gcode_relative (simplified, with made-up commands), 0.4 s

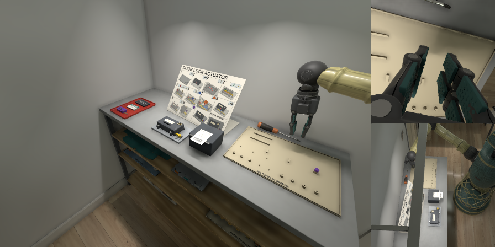R 572 -577 107, -15 -9 -98, -77 -61 18, 26. Base. Camera 138 -16 490, 82 -14 -55, -17 -98 0

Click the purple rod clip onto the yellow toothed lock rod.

G91 G1 X-33.5 Y5.4 Z1.0 A7.9 B-4.0 C37.6 S26.3
